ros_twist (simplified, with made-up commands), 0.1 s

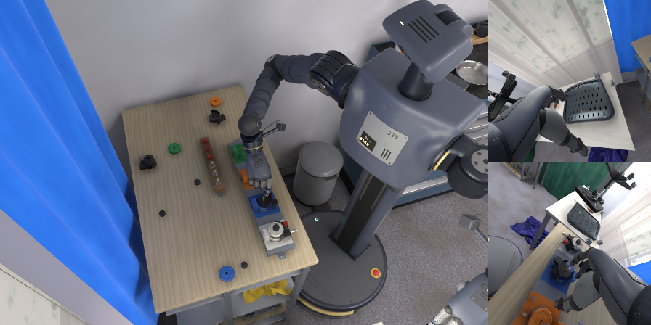R 311 -239 100, 0 -1 -100, 40 92 0, 50, tips 15 2 125, 15 91 125, 7 43 74, -10 40 65, -22 39 59. L 381 361 399, 0 0 -100, -100 0 0, 96, tips 15 12 123, 21 -106 124, 4 -106 125, -13 -107 122, -28 -104 102. Base. Camera 809 235 1199, -38 -43 -82, -75 66 0

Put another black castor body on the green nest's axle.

right_twist: {linear: {x: -0.068, y: -0.229, z: 0.004}, angular: {x: 0.01, y: -0.17, z: 0.24}}
right_gripper: {position: 0.051}
right_thumb: {thumb_x: 0.000, thumb_y: 0.000, thumb_z: 0.000}
right_index: {index_x: 0.000, index_y: 0.000, index_z: 0.000}
right_middle: {middle_x: 0.000, middle_y: 0.000, middle_z: 0.000}
right_ring: {ring_x: 0.000, ring_y: 0.000, ring_z: 0.000}
right_little: {little_x: 0.000, little_y: 0.000, little_z: 0.000}
left_twist: {linear: {x: 0.000, y: 0.000, z: 0.000}, angular: {x: 0.00, y: 0.00, z: 0.00}}
left_gripper: {position: 0.096}
left_thumb: {thumb_x: 0.000, thumb_y: 0.000, thumb_z: 0.000}
left_index: {index_x: 0.000, index_y: 0.000, index_z: 0.000}
left_middle: {middle_x: 0.000, middle_y: 0.000, middle_z: 0.000}
left_ring: {ring_x: 0.000, ring_y: 0.000, ring_z: 0.000}
left_little: {little_x: 0.000, little_y: 0.000, little_z: 0.000}
cmd_vel: {linear: {x: 0.000, y: 0.000}, angular: {z: 0.00}}
